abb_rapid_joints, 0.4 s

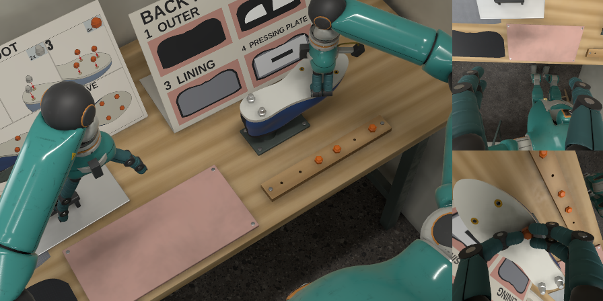R joints 101 74 -58 88 94 -100 -112, 558 -304 141, 0 0 -100, -88 48 0, 7, tips 0 -14 129, 12 10 131, -12 10 131. L joints 137 74 -69 93 -61 116 -32, 454 224 357, 0 0 -100, 0 -100 0, 126, tips 0 75 145, 12 -74 147, -12 -74 147. Torso joints 392. Base. Camera -151 303 1386, 46 -24 -85, -52 -86 -4
T_ROB_R: MoveAbsJ [100.6,73.6,-58.5,88.1,94.1,-100.0,-112.4], vmax, fine, tool0;
T_ROB_R: g_MoveTo 6.9;
T_ROB_R: Set_thumb [0.0,-14.1,129.1];
T_ROB_R: Set_index [11.5,9.8,131.3];
T_ROB_R: Set_middle [-11.5,10.0,130.8];
T_ROB_L: MoveAbsJ [137.5,74.2,-69.2,92.8,-61.2,115.6,-32.4], vmax, fine, tool0;
T_ROB_L: g_MoveTo 126.1;
T_ROB_L: Set_thumb [0.0,75.1,145.4];
T_ROB_L: Set_index [11.5,-74.1,146.5];
T_ROB_L: Set_middle [-11.5,-74.1,146.5];
Set_torso [392.2];
Set_base [0.0,0.0,0.0];

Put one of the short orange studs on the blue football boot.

T_ROB_R: MoveAbsJ [101.4,74.0,-59.8,88.3,94.5,-99.0,-69.7], vmax, fine, tool0;
T_ROB_R: g_MoveTo 0.0;
T_ROB_R: Set_thumb [0.0,-10.1,128.1];
T_ROB_R: Set_index [11.5,5.8,130.2];
T_ROB_R: Set_middle [-11.5,3.0,126.8];
T_ROB_L: MoveAbsJ [137.7,74.1,-69.2,92.5,-61.3,115.9,-32.5], vmax, fine, tool0;
Set_torso [390.8];
